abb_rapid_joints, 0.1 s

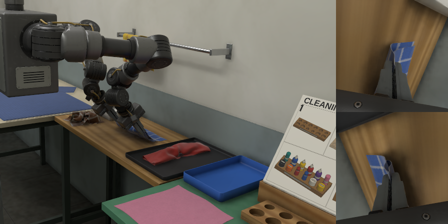R joints 88 14 -126 117 -67 -55 105, 513 -149 54, 62 0 -79, -79 0 -62, 3. L joints 90 -1 -128 110 -70 -48 116, 513 73 55, 62 0 -79, 79 0 62, 3. Torso joints 746. Base. Camera -409 -1453 598, 61 75 -27, 78 -62 5
T_ROB_R: MoveAbsJ [87.8,13.5,-125.8,116.7,-67.1,-54.8,104.8], vmax, fine, tool0;
T_ROB_R: g_MoveTo 2.7;
T_ROB_L: MoveAbsJ [89.9,-1.2,-127.7,109.9,-69.7,-47.9,115.5], vmax, fine, tool0;
T_ROB_L: g_MoveTo 2.9;
Set_torso [746.4];
Set_base [0.0,0.0,0.0];

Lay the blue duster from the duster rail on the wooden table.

T_ROB_R: MoveAbsJ [85.8,11.5,-127.5,117.6,-70.9,-58.2,110.9], vmax, fine, tool0;
T_ROB_R: g_MoveTo 4.4;
T_ROB_L: MoveAbsJ [88.3,-4.0,-130.1,110.7,-72.6,-50.3,121.7], vmax, fine, tool0;
T_ROB_L: g_MoveTo 4.6;
